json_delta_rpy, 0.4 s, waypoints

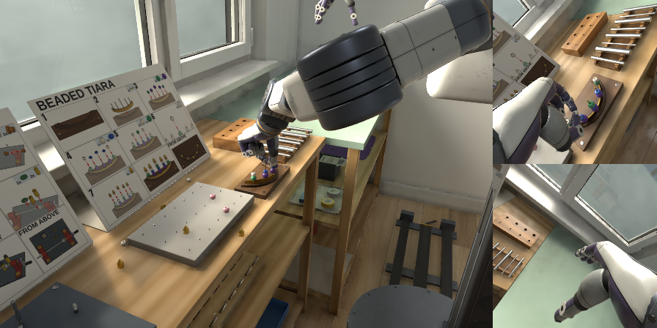R 431 -281 356, 0 0 -100, 100 0 0, 96, tips 15 -12 123, 21 106 124, 4 106 125, -13 107 122, -28 104 102. L 452 205 67, -5 -10 -99, -86 50 0, 0, tips 18 -35 106, 19 -55 108, 7 -45 63, -10 -43 56, -22 -42 50. Base. Camera 113 969 475, 41 -80 -44, -89 -45 -1

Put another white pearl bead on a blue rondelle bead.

{"left": {"position": {"x": -0.5, "y": -0.2, "z": -13.0}, "thumb": {"thumb_x": 0.7, "thumb_y": -5.3, "thumb_z": -1.9}, "index": {"index_x": 1.0, "index_y": 5.9, "index_z": -3.8}, "middle": {"middle_x": 0.0, "middle_y": 0.0, "middle_z": -0.1}, "ring": {"ring_x": -0.3, "ring_y": 0.5, "ring_z": 0.4}, "little": {"little_x": 0.3, "little_y": 0.0, "little_z": -0.1}}, "base": {"forward": 0.0, "left": -0.1, "turn_left": 0.0}}
